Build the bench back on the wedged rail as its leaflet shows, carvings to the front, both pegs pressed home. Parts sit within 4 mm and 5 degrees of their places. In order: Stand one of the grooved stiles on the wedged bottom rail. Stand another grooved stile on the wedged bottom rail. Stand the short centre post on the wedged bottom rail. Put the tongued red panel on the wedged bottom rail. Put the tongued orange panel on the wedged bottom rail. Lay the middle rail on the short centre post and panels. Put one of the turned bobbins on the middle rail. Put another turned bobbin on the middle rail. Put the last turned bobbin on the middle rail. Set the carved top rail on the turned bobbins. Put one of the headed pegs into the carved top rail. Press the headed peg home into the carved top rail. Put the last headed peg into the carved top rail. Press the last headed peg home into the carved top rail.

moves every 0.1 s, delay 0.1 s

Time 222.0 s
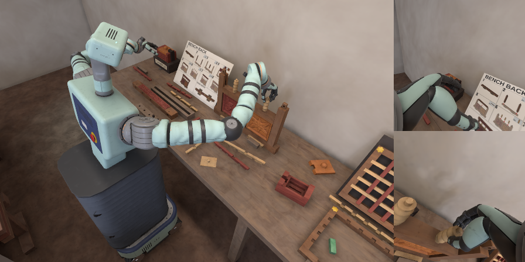C546 R585679475504600495593498538018t513522604i520553605m506552606e531656403 L438675588580558516520500402069t513502604i520420605m506420605e336669549

Rt501506499i500498500m499497499
Rt500503500i500499500m500499500
Rt500499500i500501500m500501500
Rt500499500
Rt500498500i500502500m500502500
Rt500498500i500503500m500502500
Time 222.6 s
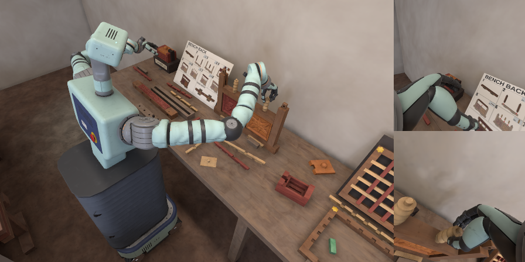C546 R585679474504600495593498538021t513521605i520555605m505553606e531656403 L438675588580558516520500402069t513502604i520420605m506420605e336669549

Rt500496500i500505500m500505500
Rt500495500i500507500m500509500
hold
Rt500498500
hold
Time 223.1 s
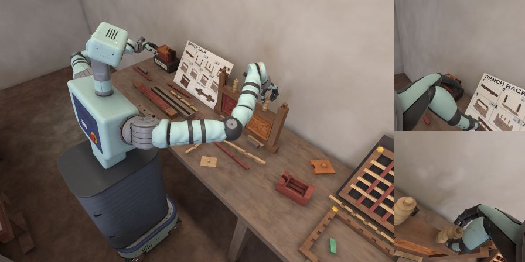C546 R585679474504600495593498538033t513516605i520562605m505562606e531656402 L439675588580558516520500402069t513502604i520420605m506420605e336669549

hold
Lt500498500i500501500m500502500
R499496499 L502502497500502501500t500496501
R499493499 L506507494501506502500t500499500m500501500
R499488499 L513516488502511504500i500501500
R498482500t500499500i500501500m500501499 L520526482502516506500
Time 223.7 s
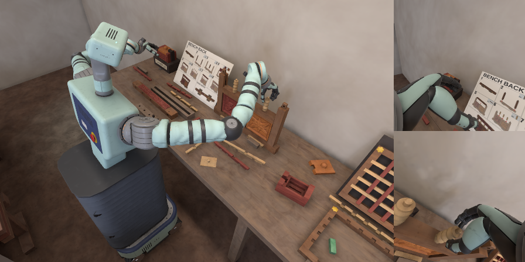C546 R585678475504600495593498538035t513515605i520563605m505563606e531655403 L440677587580559513516501401066t513499605i520420606m506421605e337670549

R498478500t500494500i500507500m500506499 L524530479503519507500
R497477500t500488500i500512500m500512500 L526532478503520508500
R491481500502499501500t500486500i500514500m500514500 L527533477503521509500
R483487500504498502500 L527533477503522509500
R471493501507496504500 L527533476503522508500
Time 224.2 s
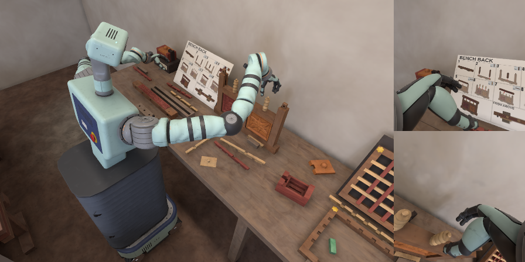C546 R583668475503600496592499538056t513505605i520574605m506574605e530651404 L454695575571570490480506402066t513500604i520421605m506421605e344678551

R461500501510494506500 L528533476503521508500
R455504501511493507500 L528533476503521509500
R453506501511492508500 L528533477504521509500
R452506501512492509500 L527532478503520508500
R452506501512492509500 L526530478503519507500
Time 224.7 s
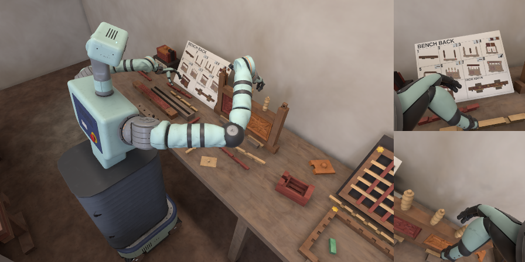C546 R562668477493599514588500548066t513500605i520579605m506579605e530654391 L469715562549582470442504418066t513500604i520421605m506421605e359686553

R452507502511492508500 L519522483502515506500
R451507502511492508500 L512513489501510504500
R453506502511492508500 L505506495501505502500
R457505502511493508500 L501501498
R466504501508495506500
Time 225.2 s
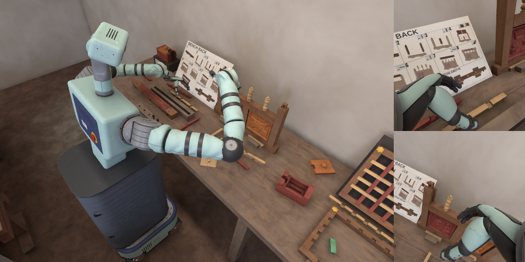C546 R535672478476592532580500561066t513500605i520579605m505579605e529659380 L478726555533587462424500435066t513500604i520421605m506421605e371689554

R478502501505496504500
R489501501503497503500
hold
hold
hold
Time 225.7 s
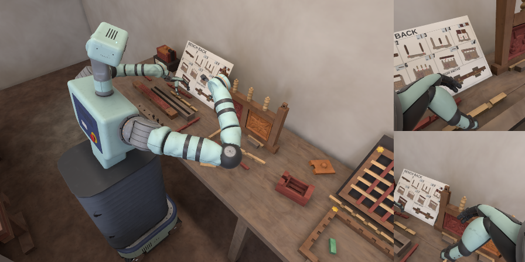C546 R525674479468587538576500565066t513500605i520579605m505579605e528662376 L478727555532587462424500435066t513500604i520421605m506421605e372689554

hold
hold
hold
L498499500
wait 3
B498504500
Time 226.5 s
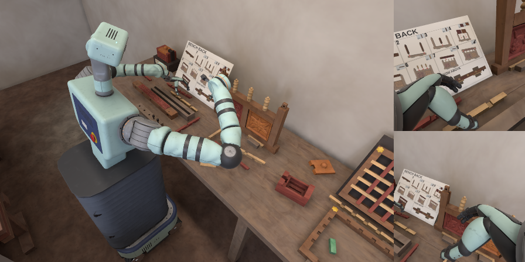C546 R525674479467587538576500565066t513500605i520579605m506579605e528662376 L478727555533587462424500435066t513500604i520421605m506421605e371689554

B495512500
B491521500
B487530500
B484539500
B481546500
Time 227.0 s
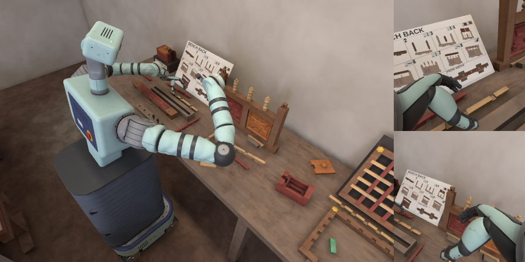C546 R517674482467586538576500565066t513500605i520579605m505579605e519662381 L470727559532587462424500435066t513500604i520421605m506421605e362689558

B478552500
B476557500
L499498500 B475560500
B474560500
B475560500
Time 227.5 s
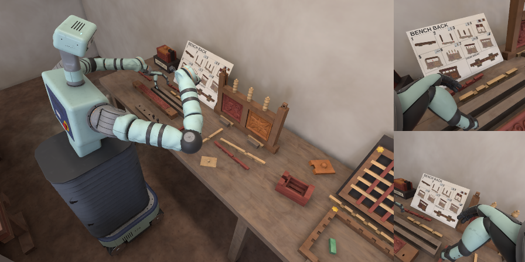C546 R487674497467586538576500565066t513500605i520579605m506579605e490662394 L441727573532587462424500435066t513500604i520421605m506421605e334689572

B476558500
B477554500
B479549501
B482543501
B485535500
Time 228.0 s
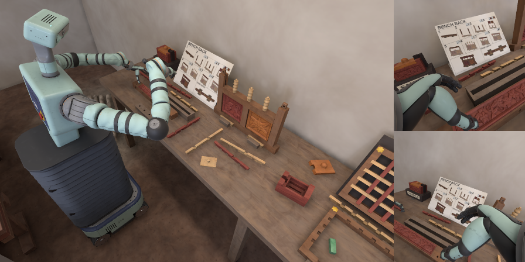C546 R456674512467587538576500566066t513500605i520579605m505579605e460662409 L410727588533587462424500435066t513500604i520421605m506421605e304689586

B489526500
B493517500
hold
hold
hold
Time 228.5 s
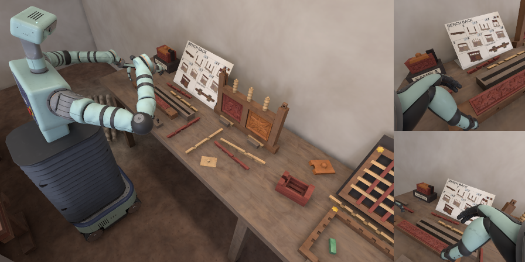C546 R444674518468587538576500566066t513500605i520579605m506579605e448662415 L397727594533586462424500435066t513500604i520421605m506421605e292689592

hold
R496497500
hold
hold
hold
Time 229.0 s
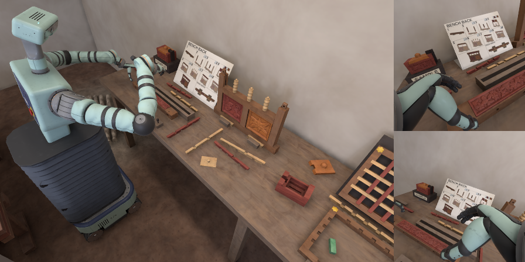C546 R444674517467587538576500566066t513500605i520579605m506579605e448662415 L398727593533587462424500435066t513500604i520421605m506421605e291689592

hold
R501505500
R502512502 L499498498
R504523504
R506533505
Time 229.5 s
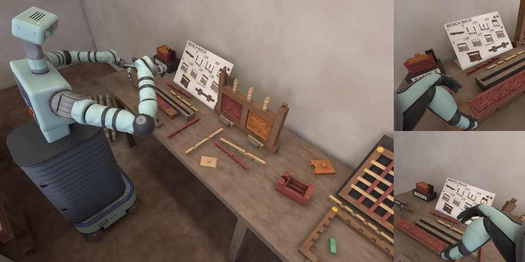C546 R445677518467587538575500566066t513500605i520579605m505579605e448664415 L398726593533587462424500435066t513500604i520421605m506421605e291689592

R507539506 L499499499
R508541507
R508541507
R508541506 L499498499
R508541506
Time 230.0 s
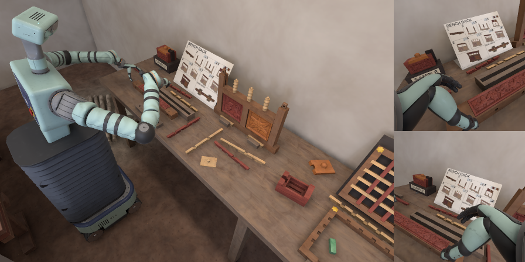C546 R450699522467586538575500566066t513500605i520579605m506579605e446677417 L398727593533587462424500435066t513500604i520421605m506421605e291689592

R508541507
R508540507
R508537506
R505527504
R503515502
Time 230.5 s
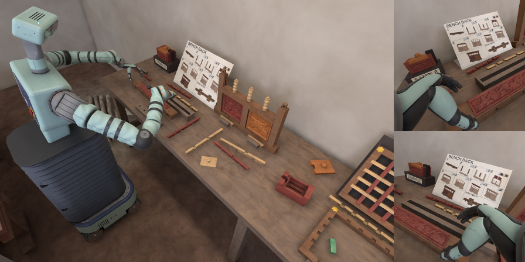C546 R455722526467586538575500566066t513500605i520579605m505579605e441691420 L398726593533587462424500435066t513500604i520421605m506421605e291689592

R501506501
hold
hold
hold
R498501501 L501503498
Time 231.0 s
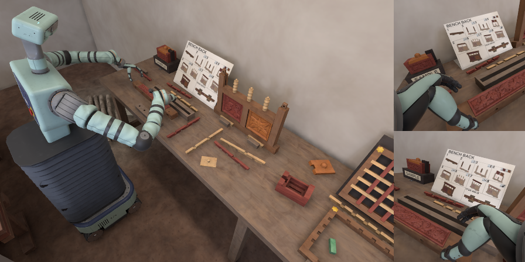C546 R456727527467587538575500566066t513500605i520579605m506579605e440693421 L398726593533587462424500435066t513500604i520421605m506421605e291689592

R496505503 L503508496
R494511505 L505515492500499500500
R493515507 L508522489
R493515507 L509524489
R493513507 L509522490
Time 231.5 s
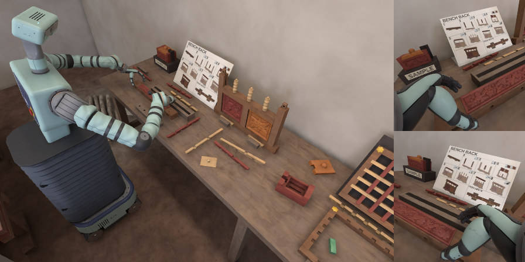C546 R453733530467587538575500566066t513500605i520579605m506579605e439696423 L401735589533587462425500434066t513500604i520421605m506421605e294694590

R494510505 L507518492
R496507503 L504513494
R497504502 L502508495
R497503502 L502505496
R498502501 L501503497
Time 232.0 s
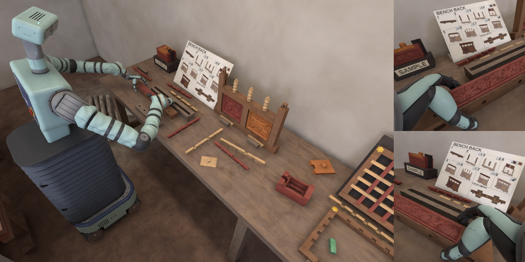C546 R451738532467586538575500566066t513500605i520579605m506579605e437700426 L405744586533587462425500434066t513500604i520421605m506421605e298700586

R499501500 L500501498
hold
hold
R499499500
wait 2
R498499499 L499499499
R497499498 L498499498
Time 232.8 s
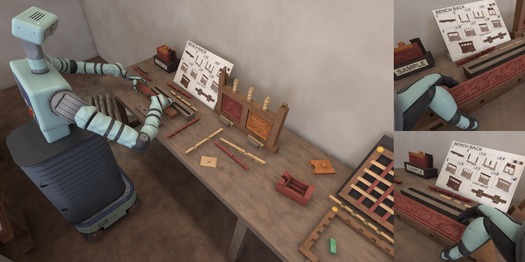C546 R451739532467587538576500565066t513500605i520579605m506578605e436701426 L405745585533587462425500434066t513500604i520421605m506421605e299701585

R496499496 L496498496
R494499495 L494498495
R493500494m499498501 L492498494m500501500
R492500493 L491498493
R492500494m499495501 L492499493i500502500
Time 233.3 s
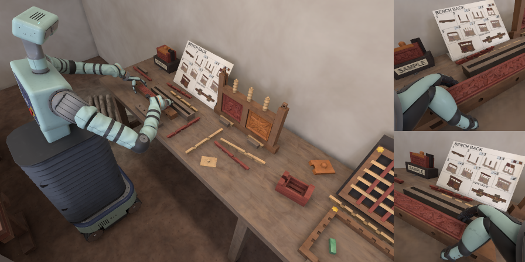C546 R449739531468587538576499565068t513500605i520579605m506582605e435702424 L403745584533587463425500434068t513500604i520420605m506420605e296702585

R493500494m499494500 L493499493m500502500
R495499496m500494500 L495499495i500502500
R497499498 L497498497
hold
hold
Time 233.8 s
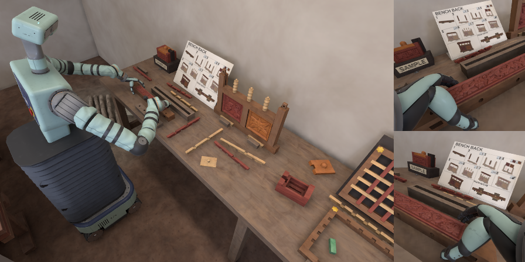C546 R446740528467587538576500566066t513500605i520579605m505578606e435703422 L400745581533587463425500434067t513500604i520421605m506421605e294703584

hold
R500499500t500502500i500499500m500498500 L500499500t500496500i500503500m500502500
R500500502t500506501i500497501m500497500 L501499501t500491501i500505501m500504500
R501502505t500507501i500496501 L502498502t500486501i500507501m500506500
R501504506500499500500t500506500i500496500m500497499 L503498502t500502500i500499500m500501500
R499506506 L503498502m500498500
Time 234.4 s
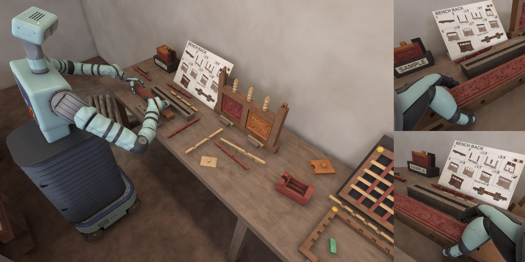C546 R447741530467586538575500566058t513505605i520576606m505576606e434703423 L401745582533587462425500434052t513491605i520426606m506425605e294702584

R497507505t500495499i500502499m500502500 Li500497499
R497505504 L500499500
R497503502
R498501501t500498500
R499500500
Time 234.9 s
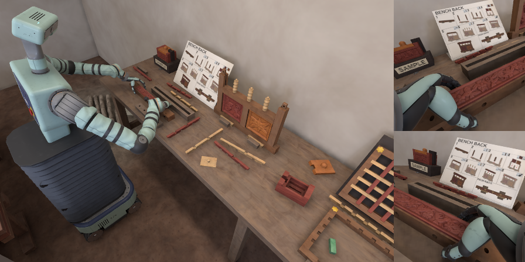C546 R446745532467586538575500566063t513502604i520577605m505577605e433705426 L402745583533587462425500434063t513499605i520423605m506423605e295702584

hold
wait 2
Rt500505500i500494500m500495500 Lt500496500i500506500m500505500
hold
Ri500494500m500495500 Lt500496500i500506500m500505500
Rt500504500i500494500m500495500 Lt500496500i500506500m500505500
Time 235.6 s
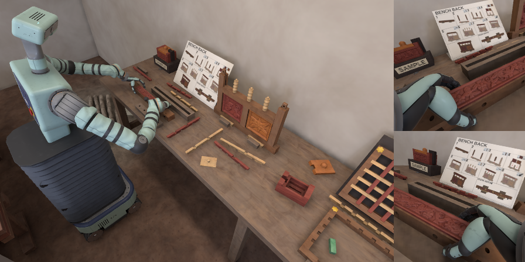C546 R446745533467587538575500566055t513505605i520572605m505573605e433705426 L402745583533587462425500434055t513496605i520428605m506427605e295702584

Rt500504500i500495500m500495500 Lt500496500i500506500m500505500
Rt500504500i500495500m500495500 Lt500496500i500502500m500505500
Rt500499500i500501500m500495500 Lt500496500i500499500m500505500
Rt500504500i500498500m500498500 Li500502500m500502500
Rt501514499i499493500m500494499 Lt500488499i499508500m500506499
Rt501524496i499488498m500490497 Lt501478497i499512499m500511497
Rt502525495i499487498m500488496 L499498499t502476495i499513498m499512496
R499498499t502526495i499486498m500487497 L499497499t502475495i499514498m499514496
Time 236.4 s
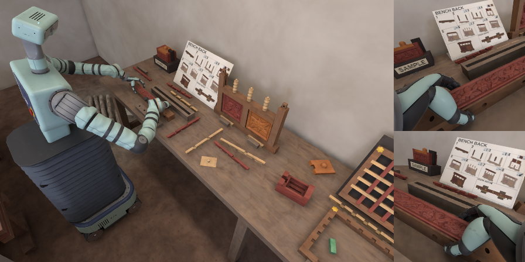C546 R446745533467587538575500566045t513510605i520567605m505567605e433705426 L402745583533587462425500434044t513490605i520433605m506433605e295702584

R499495499i499486498 L499495500
R499491499 L499491500t502475495
R499484500500500500500 L499484499m500513497
R499477499 L499476499
R499470499 L499470500
R500467499 L499467500
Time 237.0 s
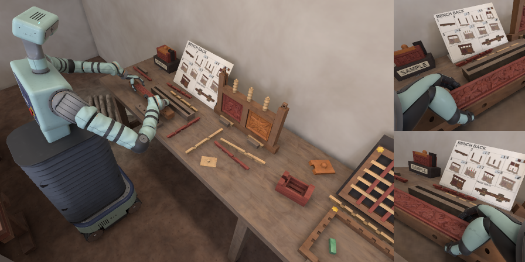C546 R446739532467587537575500566044t513510605i520567605m505567605e435703426 L402739583533587462425500434044t512490605i520433605m505433605e295700586

R499472499 L498472500
R499480499 L499480499
R500488499 L499488499
R500493499 L499493500
R499496499
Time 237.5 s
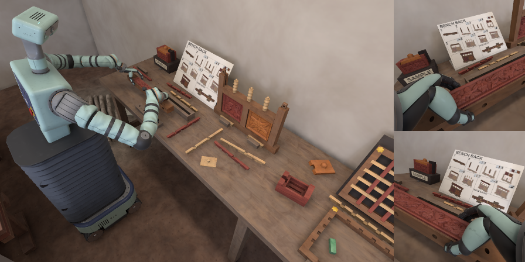C546 R446728533467587537575500566044t513510605i520567605m505567605e438698426 L402728583533587462425500434044t513490605i520433605m506433605e295694589

hold
R499497499
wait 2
R500491499502500498500 L499492499502501498500
R500484500504500496500 L500484500504501495500
R500473500506500492500 L500472501506500492500
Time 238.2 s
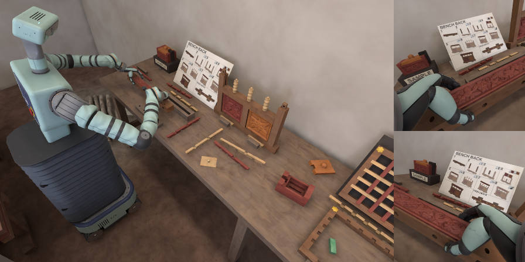C546 R446726533468586538575499566044t513510605i520567605m505567605e438698426 L402727583534587463424501434044t513490605i520433605m505433605e295694590

R501463501509500489500 L500462501509500489500
R502457501511500488500 L501457501511500487500
R501456501511500487500 L501456502511500486500
R502457502512500486500 L501457502511500486500
R502458502512500486500 L501458502511500486500
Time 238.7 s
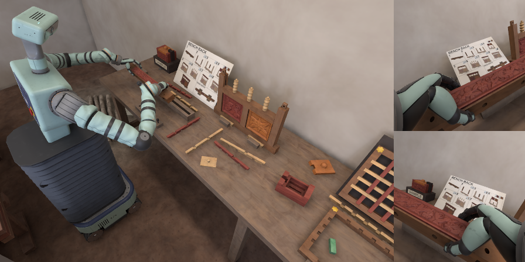C546 R447707534485583553572473564044t513510605i520567605m506567605e439696424 L404707585551583478428528437044t513490605i520433605m506433605e292692590

R502463502511500487500 L501463502511500486500
R502468502512500487500 L501468502511500486500e499505497
R502473501512500486500 L501473502511499486500e500508496
R502476501512500486500 L501476501512499486500
R502478501512500487500 L501477502512500487500
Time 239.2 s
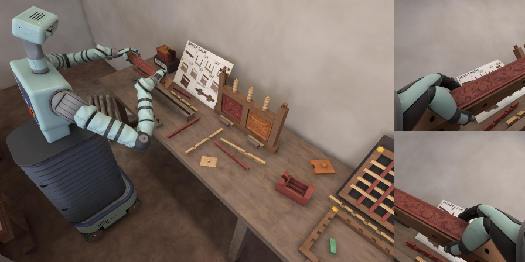C546 R450688537505570571561442554044t513510605i520566605m506567605e438698424 L406688587571570496439559446044t513491605i520434605m506434605e290695589

R502477502512500487500 L502478502511500487500
R502478502511500486500 L502478502511500486500
R502478502512500486500 L502478502511500485500
R503477502512500487500 L502477502511500486500
R503477502512500487500 L502477502511500486500
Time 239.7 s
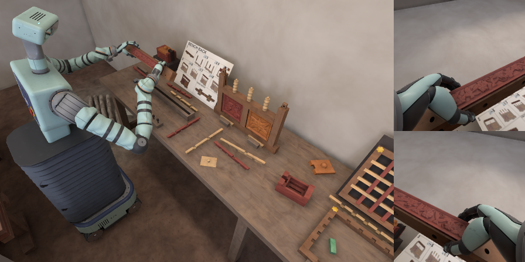C546 R452676539520549585542418538044t513509605i520566605m506566605e433705426 L408676589587549509458583463044t513491605i520434605m506434605e292703584

R503478503512500486500 L502478503511500486500
R502478503512500486500 L502479503512499486500
R502478502512500487500 L502478502512499486500
R503478502512500487500 L502478502511500486500
R503479502511500487500 L502479503511500486500
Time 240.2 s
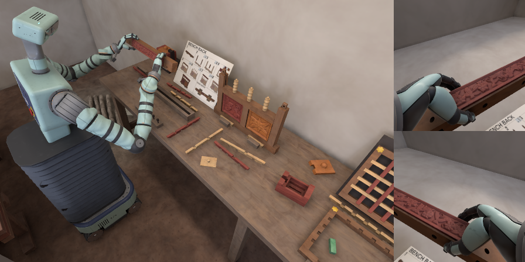C546 R454664541529523593519403518044t513509605i520566605m506566605e428712433 L410664591596522518481597483044t513491605i520434605m506434605e299711577

R503481502510500488500 L502481503510500488500
R502485501508500491500 L501485501507500491500
R500490500505500495500 L500489500504499494500
R499494499
R499496499501500499500 L498496499501500499500
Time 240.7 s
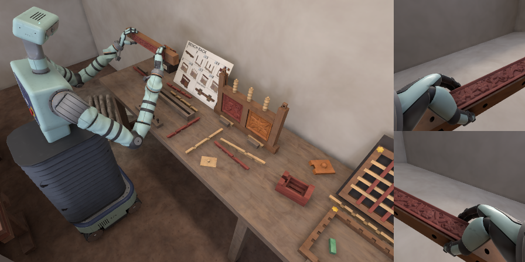C546 R456655543531502595501400502044t513509605i520566605m506566605e423716442 L412655593598501520500600499044t513491605i520434605m506434605e309717570

hold
hold
L499498499
L499498499
B500499500
B501494500
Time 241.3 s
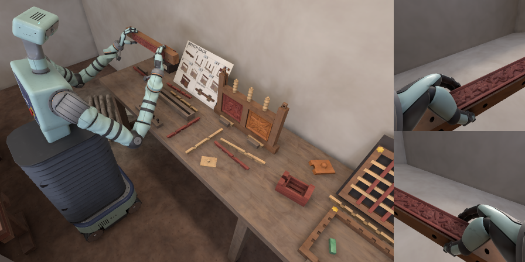C546 R456655543531501595500400501044t513509605i520566605m506566605e422716443 L412655593598500520500600500044t513491605i520434605m506434605e309717569

R499498498 B503486500
L501498497500500500500 B505479500
B506472500
L502497496 B507465500
B508459500
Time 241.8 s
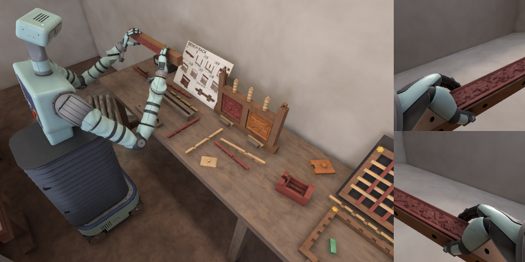C546 R464655538531501595500400501044t513509605i520566605m506566605e430716437 L419655588598500520500600500044t513491605i520434605m506434605e317717564

B509454499
B511449499
B512444500
B512440500
B513437499
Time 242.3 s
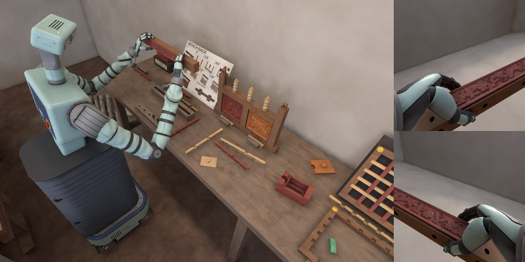C546 R485655521531501595500400501044t513509605i520566605m506566605e451716421 L441655571598500520500600500044t513491605i520434605m506434605e338717547

B514435499
B514433500
B514431500
B514431500
B514432499
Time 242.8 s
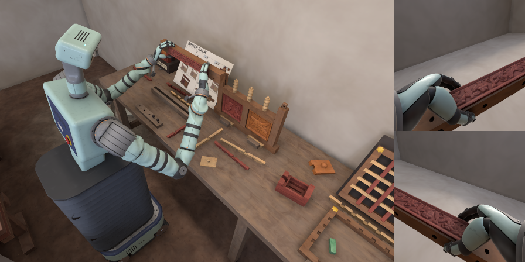C546 R516655498531501595500400501044t513509605i520566605m506566605e482716398 L471655548598500520500600500044t513491605i520434605m506434605e369717525

B514433499
B513436500
B513439500
B512442499
B511446499
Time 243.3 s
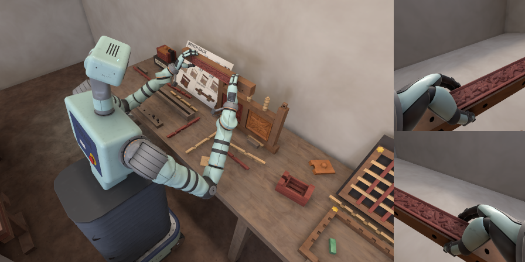C546 R546655475531501595500400501044t513509605i520566605m506566605e511716376 L502655525598500520500600500044t513491605i520434605m506434605e399717502

B510451500
B509456500
R496497501 B508462500
B507468500
B505475500
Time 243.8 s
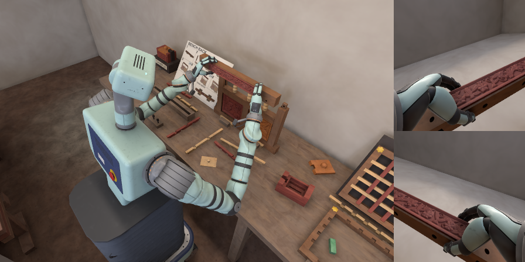C546 R568655459532501595500400501044t513509605i520566605m506566605e533716359 L524655509598500519500600500044t513491605i520434605m506434605e420717486

B504482500
B502490500
hold
hold
hold
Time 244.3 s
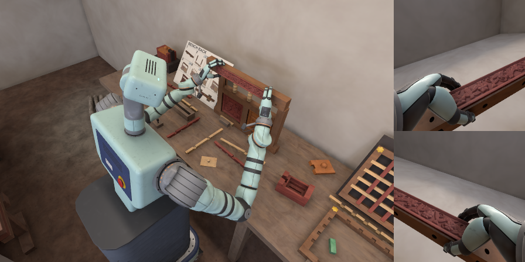C546 R575655454532501595500400501044t513509605i520566605m506566605e540716354 L531655503598500519500600500044t513491605i520434605m506434605e427717481

hold
hold
hold
hold
hold
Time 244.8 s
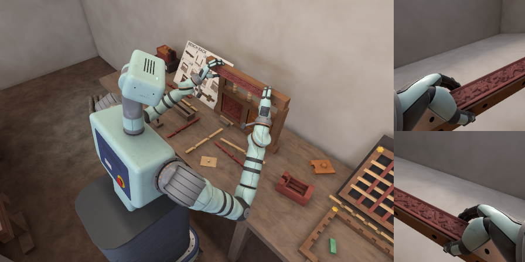C546 R574655454532501595500400501044t513509605i520566605m506566605e540716354 L530655504598500519500600500044t513491605i520434605m506434605e427717481

R501497502 L501497502
R506497506 L507497506
R513498511 L514498511
R519498516 L519498516
R522498519 L521497519
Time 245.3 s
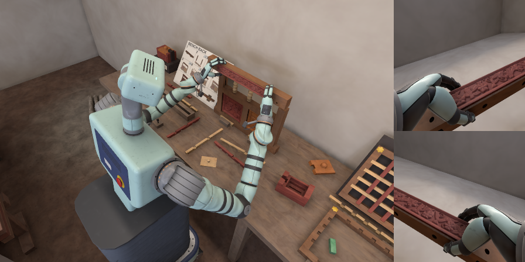C546 R578655457532501595500400501044t513509605i520566605m506566605e540715357 L534655507598500519500600500044t513491605i520434605m506434605e431715482

R521498519 L521498519
R516501515 L517501515
R511504510 L511504510
R505507504 L504507504
R500510500 L500509500
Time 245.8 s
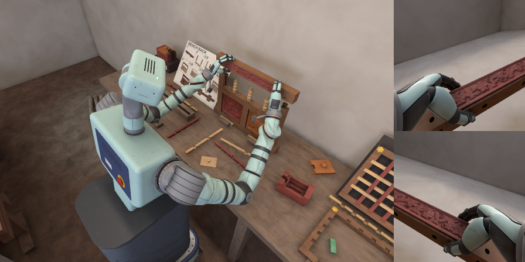C546 R588657467531501595500400501044t513509605i520566605m506566605e542710368 L544657517598500519500600500044t513491605i520434605m506434605e441710482

R498508499 L499508499
R499503499 L499504499m499511498
R499500499
hold
hold
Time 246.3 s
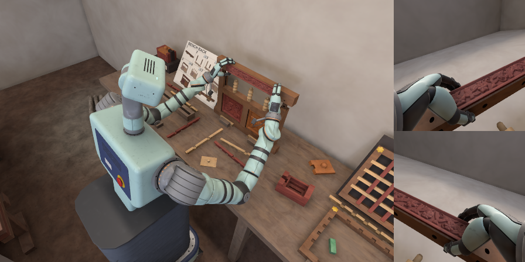C546 R589661468532501595500400501044t513509605i520566605m506566605e540711368 L545661517598500519500600500044t513491605i520434605m505434606e442712480

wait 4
R499497498 L498497498
hold
hold
hold
R499498498 L498498499
R499500498 L498499499
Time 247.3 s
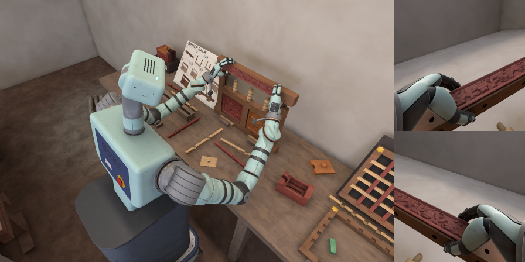C546 R589661467532501595500400501044t513509605i520566605m506566605e540711368 L545661517598500519500600500044t513491605i520434605m505434606e441712480

R499502498 L499501499
R499503499 L499503499
R499503499 L498503499
R498503499 L498503499
R498502498 L499503499
